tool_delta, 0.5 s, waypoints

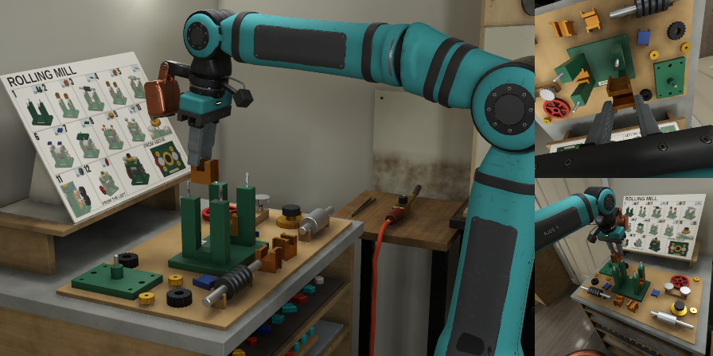R -124 354 1430, -14 99 7, -44 0 -90, 31. Camera 576, 0 27 96, 100 0 0

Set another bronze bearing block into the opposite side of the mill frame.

R503500525500500500469
